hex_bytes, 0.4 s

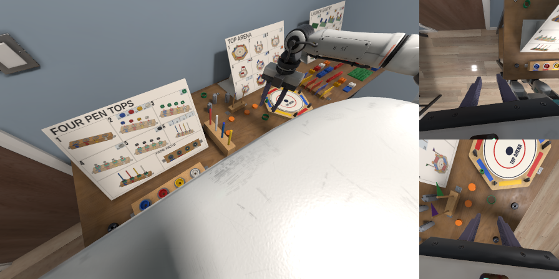R 261 440 471, 0 100 -1, 77 0 -63, 50. L -492 248 -80, 0 100 0, 75 0 66, 44. Base. Head -34 57. Camera 557, 0 83 55, 100 0 0

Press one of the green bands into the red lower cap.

9F2821B407F48049389CA800800800800800800A83800800800800800
